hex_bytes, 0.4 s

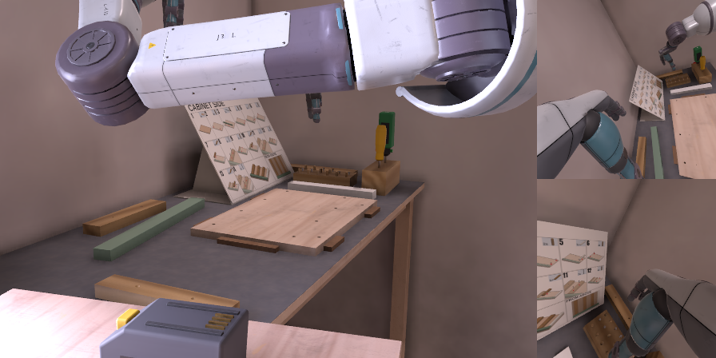R 138 193 1802, 0 100 -1, -6 1 100, 69, tips 22 -5 153, 22 114 155, 8 55 93. L -202 -54 1299, 0 100 0, 10 0 -100, 119, tips 21 14 152, 30 -130 154, 6 -130 154. Base. Camera 1259, 0 21 98, 100 0 0

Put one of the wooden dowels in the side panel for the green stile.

830812CC67EC7F57FD9DD7FB8AF7F58007587A7800800800800800800800800800000800800800800800800800800800800800800
